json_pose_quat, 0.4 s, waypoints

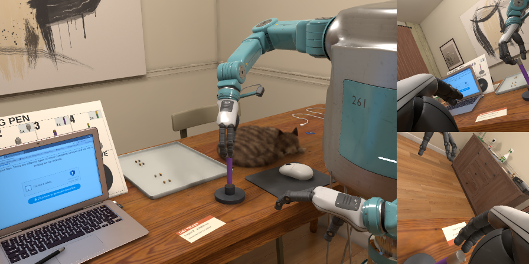R 323 -316 152, 0 0 -100, 68 73 0, 33, tips 15 23 124, 24 71 126, 7 71 125. L 342 27 113, 12 -66 -74, -61 54 -58, 96, tips 15 12 123, 21 -106 124, 4 -106 125. Base. Camera 823 566 535, -40 -86 -31, -90 43 -4
{"right": {"position": [0.323, -0.316, 0.152], "rotation": [0.002, 0.365, 0.931, 0.000], "gripper": 0.033, "thumb": [0.015, 0.023, 0.124], "index": [0.024, 0.071, 0.126], "middle": [0.007, 0.071, 0.125]}, "left": {"position": [0.342, 0.027, 0.113], "rotation": [0.061, 0.323, -0.876, 0.353], "gripper": 0.096, "thumb": [0.015, 0.012, 0.123], "index": [0.021, -0.106, 0.124], "middle": [0.004, -0.106, 0.125]}, "base": [0.000, 0.000, 0.000]}

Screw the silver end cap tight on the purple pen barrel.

{"right": {"position": [0.323, -0.317, 0.151], "rotation": [0.002, 0.183, 0.983, -0.003], "index": [0.024, 0.072, 0.126]}}
